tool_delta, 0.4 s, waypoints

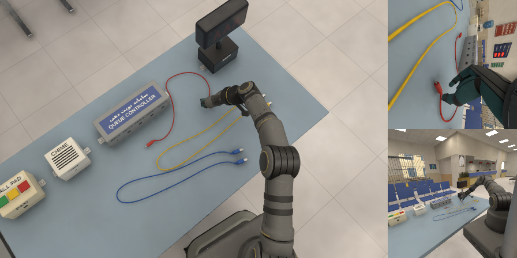R 54 1151 542, -16 85 50, -95 0 -31, 12, tips 13 22 105, 13 57 105, 6 36 62. Base. Camera 1183, 0 94 35, 100 0 0

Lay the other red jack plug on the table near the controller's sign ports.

R513501518499500499501t500500500i500500500m500500500
